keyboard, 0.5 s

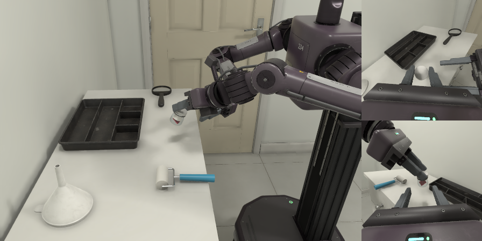R 47 430 807, -80 10 -59, -59 -32 74, 56. L 3 396 765, -66 53 53, 73 28 62, 36. Camera 530, 0 50 87, 100 0 0

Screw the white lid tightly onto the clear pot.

R> a5 r13 w21 L> a76 f5 w53 i3 q19 l10 x8
